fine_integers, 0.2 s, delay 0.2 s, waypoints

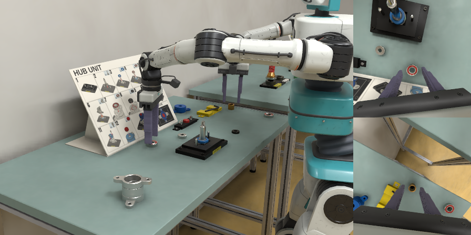R 372 -411 45, 0 1 -100, -100 -4 0, 52. L 581 101 33, 0 0 -100, -4 100 0, 66. Base. Camera 182 1353 531, 23 -92 -31, -97 -25 2
37177,-41136,4501,-22670,21683,48,5179,58120,10123,3324,-601,31369,28,6601,0,0,0

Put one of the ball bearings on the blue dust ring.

37171,-41048,4548,-22672,21696,33,5180,58020,10208,1993,-597,31369,32,6601,-11,-6,1
